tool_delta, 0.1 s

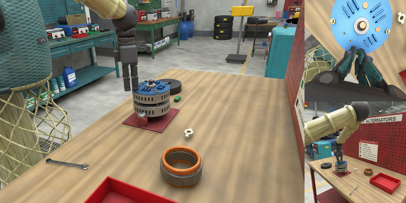R -89 273 733, 1 100 -1, 20 -1 -98, 9. Camera 424, -2 42 91, 100 4 0

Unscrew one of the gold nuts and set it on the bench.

R501505500500500450497
